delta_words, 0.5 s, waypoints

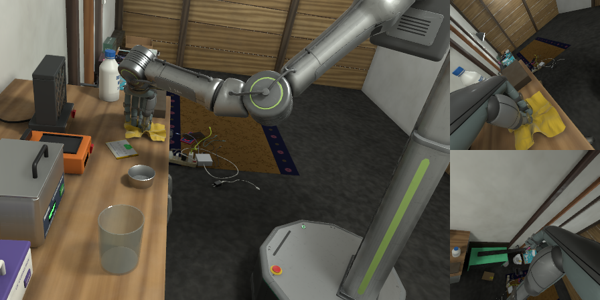R 53 -360 1466, 0 100 0, -87 0 50, 114, tips 18 -13 147, 25 124 148, 5 125 149, -15 125 145, -33 123 122. L -145 546 1025, 0 100 -1, 6 -1 -100, 0, tips 18 -46 150, 25 -59 149, 5 -58 150, -15 -58 145, -33 -60 130. Camera 1365, 8 50 86, 99 -17 0

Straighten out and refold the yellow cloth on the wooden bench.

R left 1t500500500 L down 4 tipaway 0t503468486i498515494m501508496r500500500l500500500
